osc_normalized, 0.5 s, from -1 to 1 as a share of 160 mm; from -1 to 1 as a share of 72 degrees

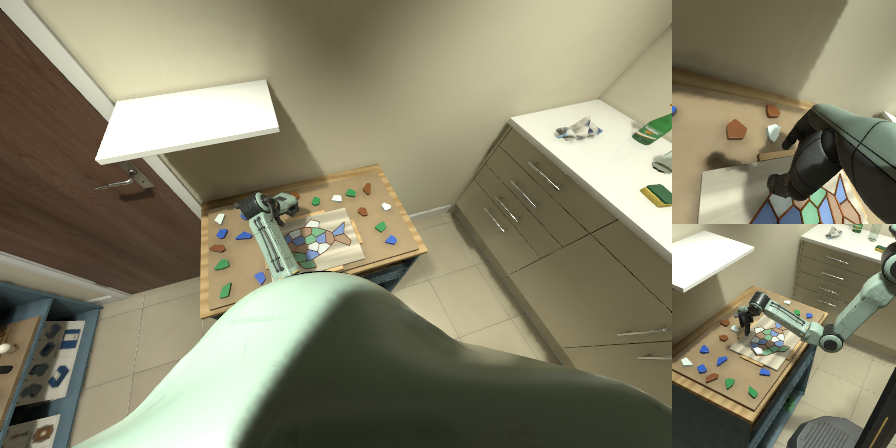R 638 105 91, -2 -2 -100, 84 -54 -1, 30, tips 20 22 148, 20 90 150, 8 53 88, -13 48 79. Base. Camera 98 -11 862, 52 -9 -85, -17 -99 0

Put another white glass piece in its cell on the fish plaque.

[0.460, -0.172, -0.082, 0.012, -0.002, 0.051, 0.47, 0.000, 0.000, 0.000, 0.000, 0.000, 0.000, 0.000, 0.000, 0.000, 0.000, 0.000, 0.000, 0.000, 0.000, 0.000]
